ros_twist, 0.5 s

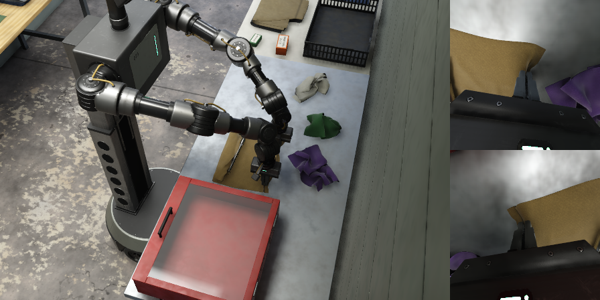R 645 -97 14, 0 0 -100, -100 -6 0, 2. L 637 91 14, 1 0 -100, 100 5 1, 2. Base. Camera 928 -1167 1545, -25 59 -77, 93 36 -3

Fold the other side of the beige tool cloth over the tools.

right_twist: {linear: {x: -0.013, y: -0.001, z: 0.071}, angular: {x: 0.00, y: -0.07, z: 0.00}}
right_gripper: {position: 0.005}
left_twist: {linear: {x: -0.014, y: 0.000, z: 0.068}, angular: {x: 0.01, y: -0.06, z: 0.00}}
left_gripper: {position: 0.001}
cmd_vel: {linear: {x: 0.000, y: 0.000}, angular: {z: 0.000}}
